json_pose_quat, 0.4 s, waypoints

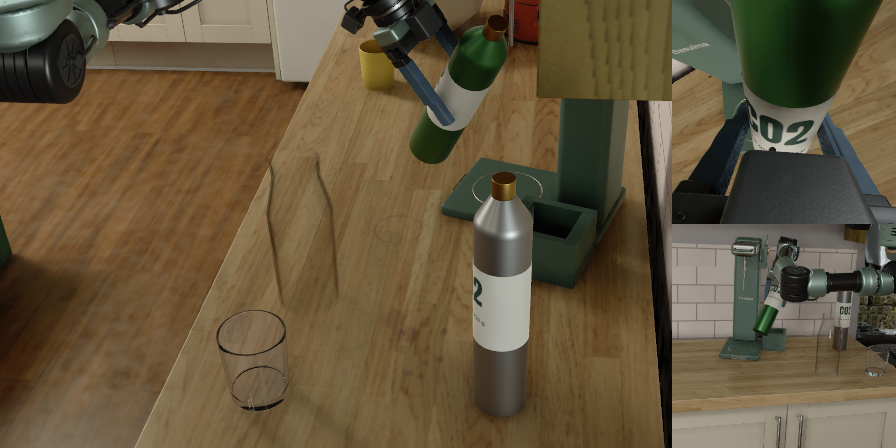R 562 -58 223, 43 -32 -84, -86 -42 -28, 59. Camera -2 -1098 842, 28 78 -56, 92 -39 -8
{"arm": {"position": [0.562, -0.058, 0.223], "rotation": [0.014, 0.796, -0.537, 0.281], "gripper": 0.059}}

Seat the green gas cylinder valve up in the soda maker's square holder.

{"arm": {"position": [0.616, -0.135, 0.234], "rotation": [0.101, 0.823, -0.379, 0.411], "gripper": 0.049}}
